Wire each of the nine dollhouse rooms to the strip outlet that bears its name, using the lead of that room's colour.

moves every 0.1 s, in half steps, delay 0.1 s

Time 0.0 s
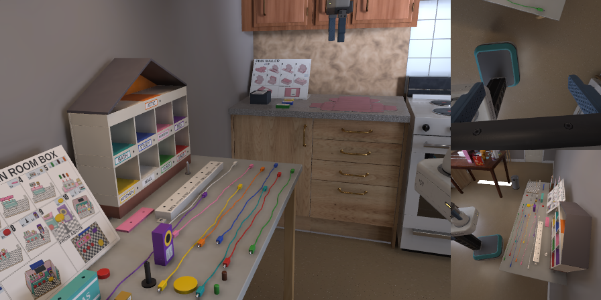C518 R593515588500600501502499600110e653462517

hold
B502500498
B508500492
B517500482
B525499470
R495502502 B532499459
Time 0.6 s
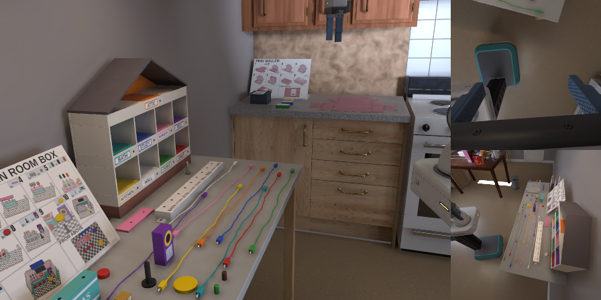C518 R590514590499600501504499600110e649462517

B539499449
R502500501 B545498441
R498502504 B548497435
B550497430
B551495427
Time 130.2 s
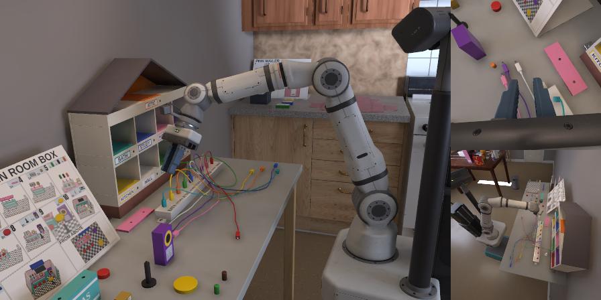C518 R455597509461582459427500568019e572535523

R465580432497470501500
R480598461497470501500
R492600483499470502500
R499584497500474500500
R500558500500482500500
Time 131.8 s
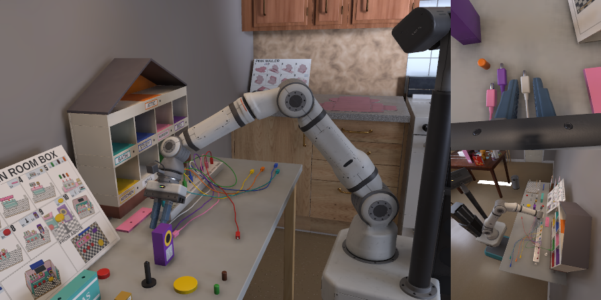C518 R449634496478582447408500539019e547549522

R500504500
hold
hold
R500498500500500500481
hold
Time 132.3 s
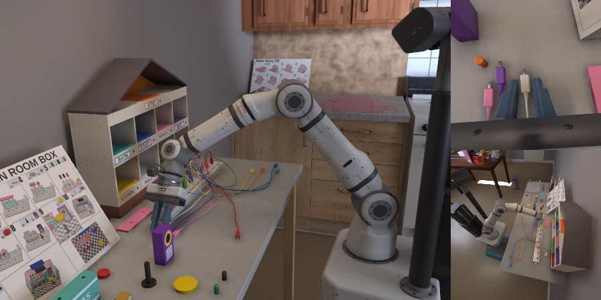C518 R449635496478582447408500539019e547549522

hold
hold
hold
hold
R500468500
R500434500500502500500
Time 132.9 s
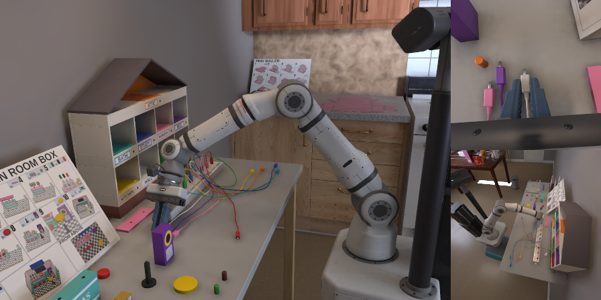C518 R449635496478582447408500539011e547549522

R502398501500512500500
R501384503500522500500
R503374512500534500500
R509382530500542500500
R517408565500544500500
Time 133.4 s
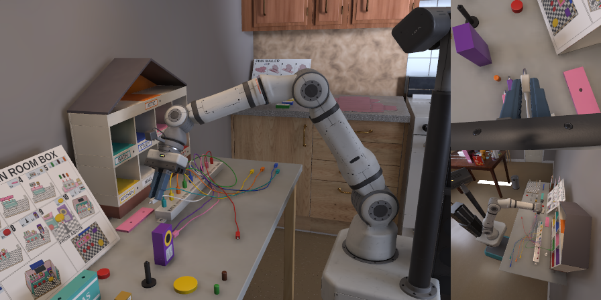C518 R449607498468582452417500556011e557542521

R525438596500546500500
R529470618500546500500
R531490623500546500500
R530500625500546500500
R527502626501546498500
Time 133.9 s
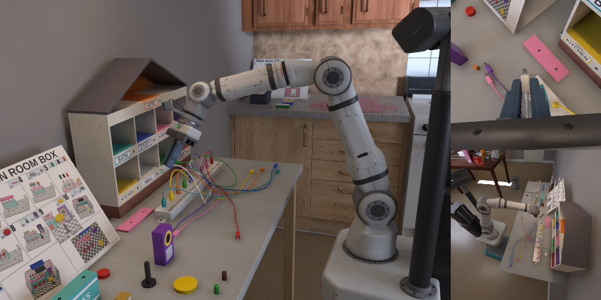C518 R456595525451581469447500585011e574534524

R518500626503544499500
R504502629503544499500
R487506628502546501500
R472514621500546500500
R461544603500546500500
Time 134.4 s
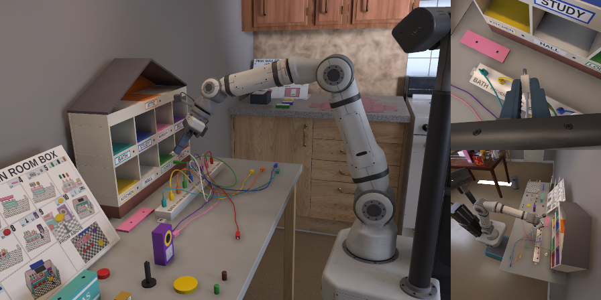C518 R458596559443582491485500599011e578534529

R457574582503546499500
R460596550503546499500
R467598525502544501500
R476584509502536501500
R483560503502526501500
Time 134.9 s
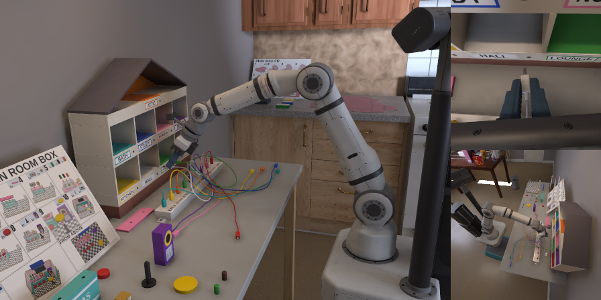C518 R448616574444582515525500597011e565540535

R491530500500514500500
hold
R501500498
R501500498
R498500499
R491500505
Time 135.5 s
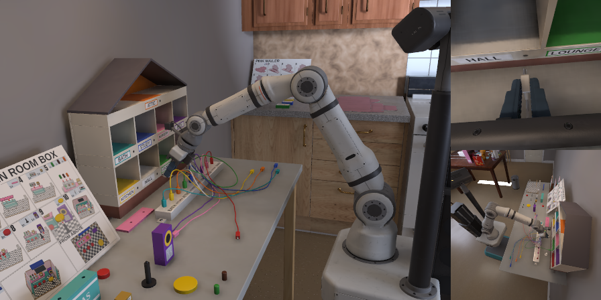C518 R447622575446582520534500594011e561542534

R483500510
R480500511
R483500510
R482498507
R479500508
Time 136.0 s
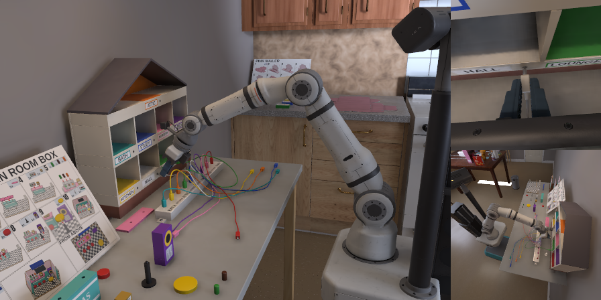C518 R442622577446582519534500594011e557544536

R477500507
R477502507
R480502506
R479502508
hold
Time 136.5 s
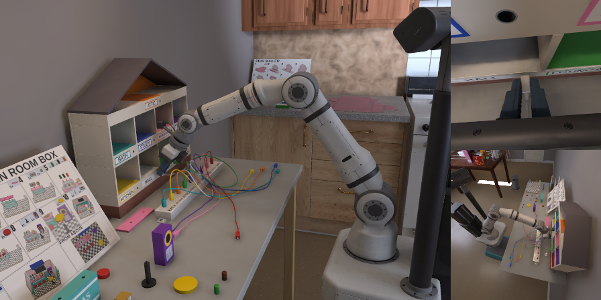C518 R440622578448583519534500594011e554546537

R477502507502500505500
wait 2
R490502502
R503502499
R505502498
hold
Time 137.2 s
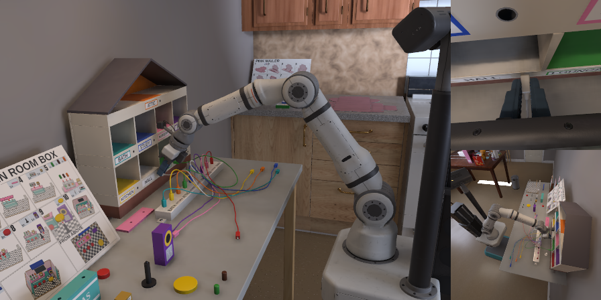C518 R440622578446582520534500594011e555545537

hold
R503500499500500500510
R501500498500500500508
hold
R500500500
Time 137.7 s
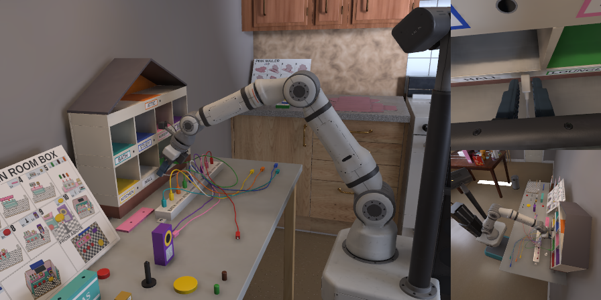C518 R440622577445581520534500594021e556545536

hold
hold
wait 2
R516474494
R536448488500502500500
R557422479500512500500
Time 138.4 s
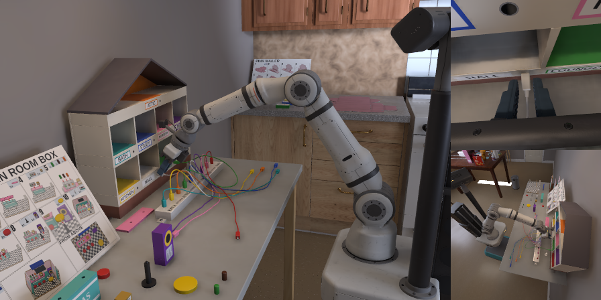C518 R442619577445581520534500594019e557544536

R569414474500522500500
R583418467500534500500
R596430466500542500500
R606452464501546498500
R612470464499546497500
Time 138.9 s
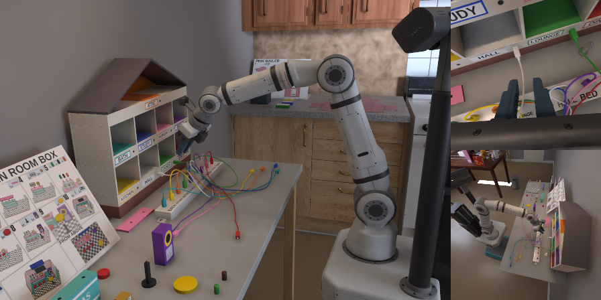C518 R463599569452581534558500582019e577534527

R618488480498546499500
R618500504500546500500
R610512538501546498500
R596522565499546497500
R585528586499546497500
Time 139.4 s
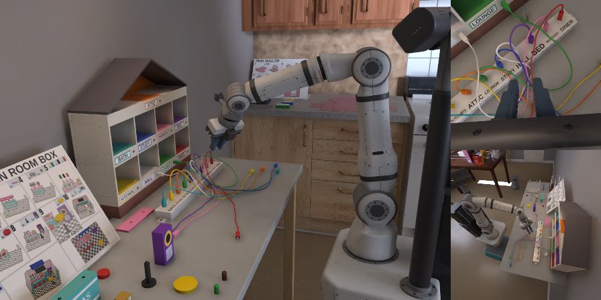C518 R492598570469581550586501552019e598529520

R576530595499546497500
R573528598498546499500
R572532600500548500500
R573536598501548498500
R568544594501546498500
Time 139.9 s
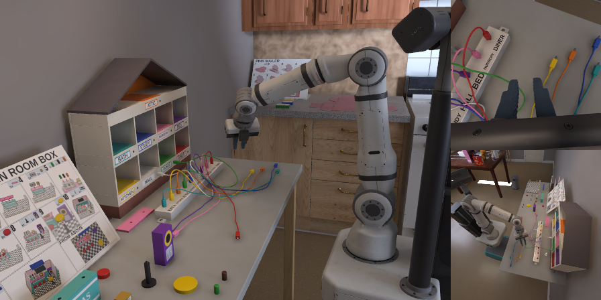C518 R512605595492582557599501512019e598529523

R555560577501546498500
R541574555501544498500
R521572531499536497500
R510556513500526500500
R503530503500516500500
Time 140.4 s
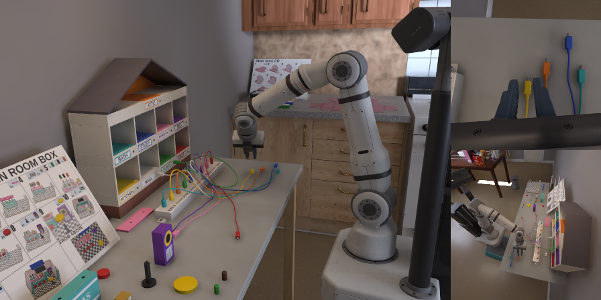C518 R523621610514582556597500476019e586532532

R500510500500506500500
hold
hold
R501520498500506500500
R501538498500512500500
